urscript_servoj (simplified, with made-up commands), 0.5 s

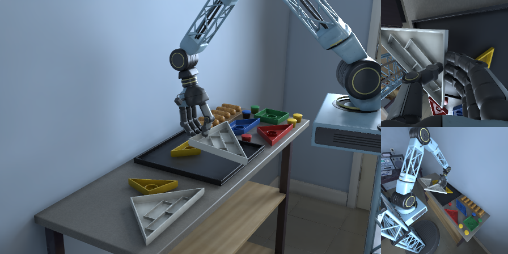R joints -20 36 -16 111 21 52 7, 591 103 134, -29 9 -95, 91 -28 -30, 0, tips 0 -14 175, 30 9 177, 0 10 177, -30 10 177. Torso joints 595. Camera -6 1749 805, 34 -87 -35, -93 -36 0
servoj([-0.3505, 0.6358, -0.2836, 1.9362, 0.3625, 0.9143, 0.1253])
rq_move(255)
set_thumb([0.000, -0.014, 0.175])
set_index([0.030, 0.009, 0.177])
set_middle([0.000, 0.010, 0.177])
set_ring([-0.030, 0.010, 0.177])
set_torso([0.595])

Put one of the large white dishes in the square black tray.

servoj([-0.1731, 0.6222, -0.3723, 2.1087, 0.6218, 0.8207, 0.2387])
set_thumb([0.000, 0.012, 0.161])
set_index([0.030, -0.003, 0.172])
set_middle([0.000, -0.002, 0.172])
set_ring([-0.030, -0.002, 0.172])
